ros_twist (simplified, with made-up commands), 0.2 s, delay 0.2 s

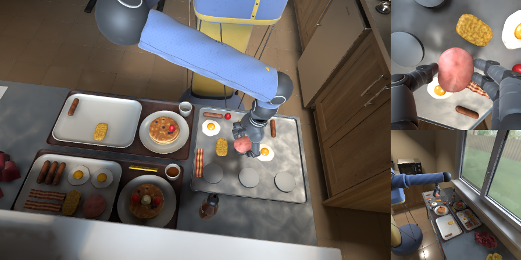R 659 27 70, -2 0 -100, -94 -34 2, 64, tips 0 -44 176, 15 43 179, -15 42 178. Base. Camera 1116 -227 938, -51 6 -86, -1 100 7

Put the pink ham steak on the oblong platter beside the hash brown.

twist: {linear: {x: -0.023, y: -0.201, z: 0.095}, angular: {x: 0.00, y: -0.02, z: -0.36}}
gripper: {position: 0.061}
thumb: {thumb_x: 0.000, thumb_y: 0.000, thumb_z: 0.000}
index: {index_x: 0.000, index_y: 0.000, index_z: 0.000}
middle: {middle_x: 0.000, middle_y: 0.000, middle_z: 0.000}
cmd_vel: {linear: {x: 0.000, y: -0.001}, angular: {z: 0.00}}
